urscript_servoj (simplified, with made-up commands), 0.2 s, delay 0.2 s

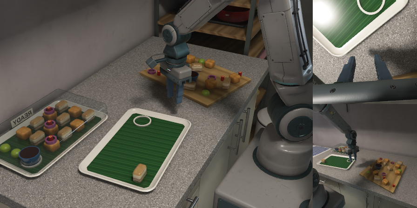R joints -34 13 -40 125 11 45 -81, 437 -13 78, 0 0 -100, 92 -38 0, 37. Torso joints 517. Camera -81 850 682, 48 -70 -53, -82 -57 0
servoj([-0.5952, 0.2287, -0.6942, 2.1862, 0.1988, 0.7894, -1.4065])
rq_move(169)
set_torso([0.517])

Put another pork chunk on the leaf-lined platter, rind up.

servoj([-0.3773, 0.3582, -0.7589, 2.0494, 0.3179, 0.8548, -1.5342])
